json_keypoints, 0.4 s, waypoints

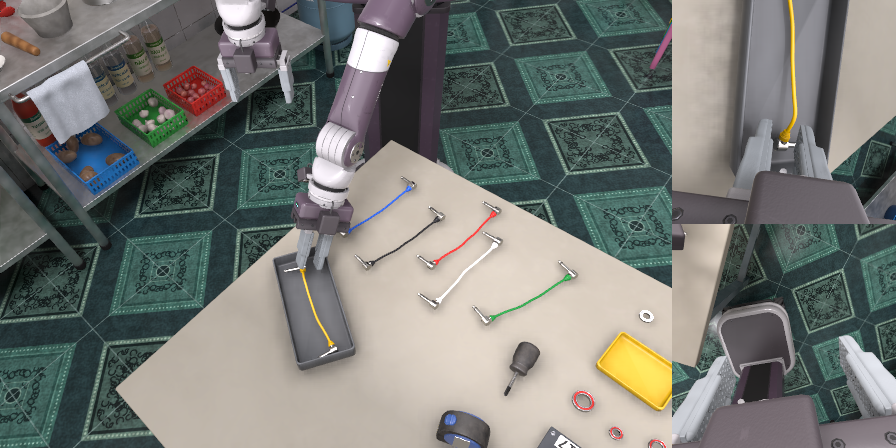R 386 -221 219, 0 0 -100, 0 -100 0, 94. L 636 -106 45, 49 -25 -84, 30 -85 43, 23. Camera 1136 94 832, -59 -17 -79, -15 98 -9
{"right": {"points": [386.8, -220.8, 339.1, 386.4, -163.6, 219.2, 386.4, -277.6, 219.1]}, "left": {"points": [577.6, -76.1, 145.1, 642.5, -124.3, 53.9, 629.7, -87.9, 35.6]}}

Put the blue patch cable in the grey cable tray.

{"right": {"points": [385.8, -219.9, 339.6, 385.6, -162.9, 219.6, 385.6, -276.9, 219.6]}, "left": {"points": [547.9, -50.1, 204.7, 595.6, -93.9, 101.1, 585.3, -51.3, 88.4]}}
